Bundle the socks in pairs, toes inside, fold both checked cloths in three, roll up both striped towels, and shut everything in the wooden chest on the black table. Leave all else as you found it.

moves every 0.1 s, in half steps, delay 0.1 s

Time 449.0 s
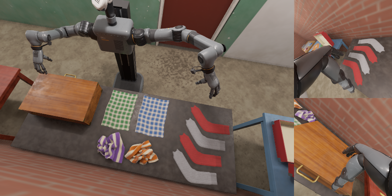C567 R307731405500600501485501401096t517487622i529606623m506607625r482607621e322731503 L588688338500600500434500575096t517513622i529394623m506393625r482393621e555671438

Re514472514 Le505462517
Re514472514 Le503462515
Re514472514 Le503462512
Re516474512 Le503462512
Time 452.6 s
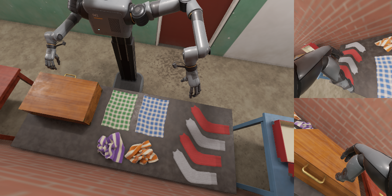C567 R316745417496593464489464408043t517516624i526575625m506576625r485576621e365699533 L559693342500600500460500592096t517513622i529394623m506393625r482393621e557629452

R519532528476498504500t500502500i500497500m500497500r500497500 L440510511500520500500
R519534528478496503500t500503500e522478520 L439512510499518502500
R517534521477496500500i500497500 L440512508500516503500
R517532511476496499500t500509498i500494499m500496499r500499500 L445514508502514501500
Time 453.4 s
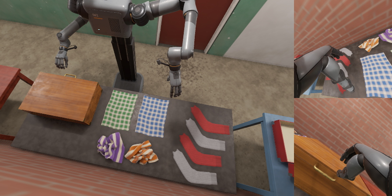C567 R324758423498574433492433426034t517522624i526572625m506571625r485572621e384706529 L535699346500600500482500598096t517513622i529394623m506393625r482393621e557629452

R516534505475496496500 L444514509500512500500
R516534505474496497500e512528466 L447516509500512500500
R516534505474496497500 L447516509500512500500
R515532507474496497500 L445514508500512500500
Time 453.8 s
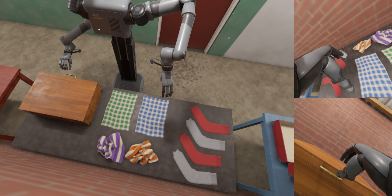C567 R328764424501559420492420441035t517521624i526572625m506572624r485572621e389713521 L523703348500600500491500600096t517513622i529394623m506393625r482393621e557629450

R518534504475496496500e491524470 L445514508500512500500
R518532504477496497500e479518478 L451516507500510500500
R509518502486498499500e483510489 L469510506500506500500
R502506501
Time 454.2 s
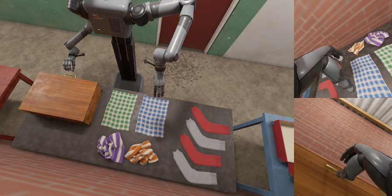C567 R331770425504546411491412454035t517521624i526572625m506572624r485572621e386717516 L514706349501600500498500600096t517513622i529394623m506393625r482393621e557630446

hold
hold
L501500498
hold
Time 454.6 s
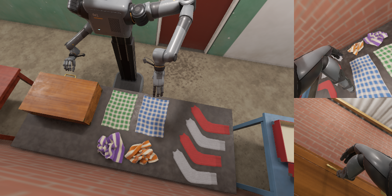C567 R331770425504546411491412454035t517521624i526572625m506572624r485572621e386717516 L514706349500600500498500600096t517513622i529394623m506393625r482393621e557630446

R499504492
R501512480
R502518471
R502518468
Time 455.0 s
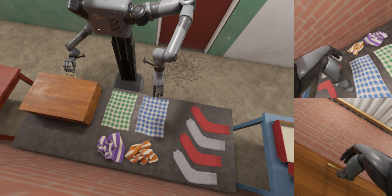C567 R331772421504546411491412454035t517521624i526572625m506572624r485572621e385718513 L514706349500600500498500600096t517513622i529394623m506393625r482393621e557630446

R502518468
R502520468
R500516477
R500506490
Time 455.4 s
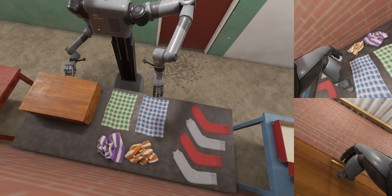C567 R332776415504546411491412454035t517521624i526572625m506572624r485572621e383721508 L514706349500600500498500600096t517513622i529394623m506393625r482393621e557630446

hold
hold
hold
Rt500506500i500495500m500495500r500495500
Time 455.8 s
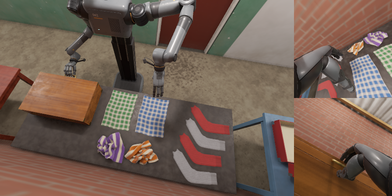C567 R332776415504546411491412454035t517521624i526572625m506572624r485572621e384721508 L514706349500600500498500600096t517513622i529394623m506393625r482393621e557630446

hold
Rt500506500i500495500m500495500r500495500
Rt500505500i500495500m500495500r500494500
Rt500504500i500495500m500495500r500495500
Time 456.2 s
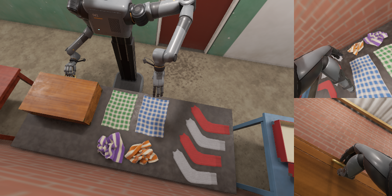C567 R332776415504546411491412454022t517528624i525566625m506566625r486566621e384721508 L514706349500600500498500600096t517513622i529394623m506393625r482393621e557630446

Rt500505500i500495500m500495500r500494500
Rt500505500i499495500m500495500r501494500
Rt500505500i499495500m500495500r500494500
Rt500505500i499495500m500495500r501494500
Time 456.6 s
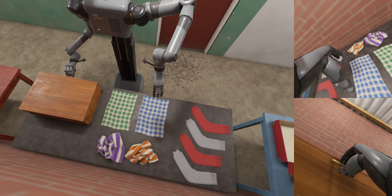C567 R332776415504546411491412454010t517534624i525560625m506560625r486559621e384721508 L514706349500600500498500600096t517513622i529394623m506393625r482393621e557630446

Rt500505500i499494500m500495500r501494500
Rt500501500i499494500m500495500r501494500
Ri500499500m500495500r500499499
Rt501517494i499491496m500496498r500496498
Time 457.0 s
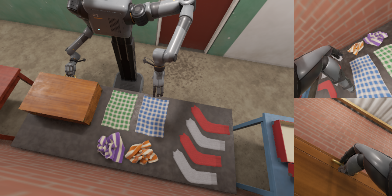C567 R332776415504546411491412454005t517534624i524556626m506555625r487554622e384721508 L514706349500600500498500600096t517513622i529394623m506393625r482393621e557630446

Rt504532486i499483492m500493496r500494497
Rt506542476i498476487m500490493
Rt507539478
Ri498476488m500491495r500494498
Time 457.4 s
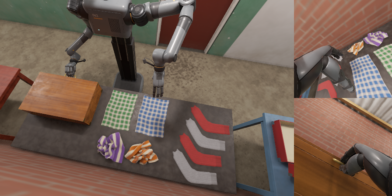C567 R332777413504546411491412453000t516544621i524554624m506551622r487551620e383722508 L513706349501600500498500600096t517513622i529394623m506393625r482393621e557630446

Rt507532482i498476488
Rt507531482 L501498506
Rt507532482 L501498506
hold
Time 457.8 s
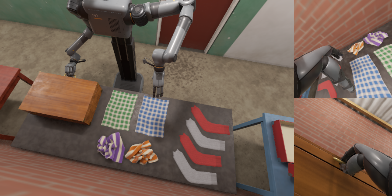C567 R332777413504546411491412454000t516544621i524554624m506551622r487550620e383722508 L513706349501600500498500600096t517513622i529394623m506393625r482393621e557630446

R499484507
R500468497502500501500 L503498505
R499450492504500501500
R499436492506500499500e506478538
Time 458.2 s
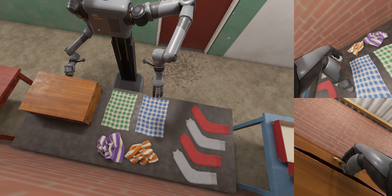C567 R331772412504548412491413452000t516544621i524552624m506551622r487548619e385720510 L513705349501600500498500600096t517513622i529394623m506393625r482393621e557630446

R497428490504500498500e500474541
R497422490506498499500
R497422488506498499500
R497426485506500499500
